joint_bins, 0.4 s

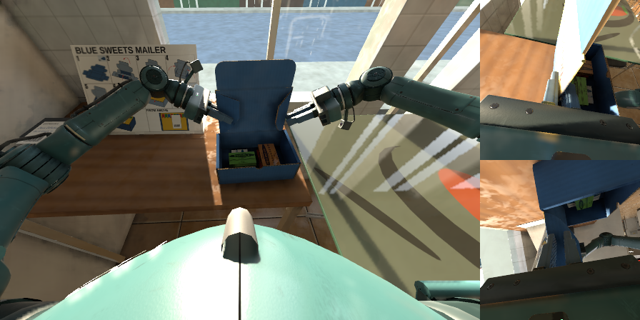R joints 87 55 -90 87 143 -58 108, 519 -153 131, 6 85 -52, -100 6 -1, 15. L joints 67 36 -59 87 114 -64 -51, 522 34 134, 1 -86 -51, -100 -1 0, 7. Torso joints 269. Base. Head 0 49. Camera 107 0 414, 66 0 -75, 0 -100 0

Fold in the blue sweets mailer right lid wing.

128 128 128 128 128 128 128 33 128 128 128 128 128 128 128 1 128 128 128 128 128 128
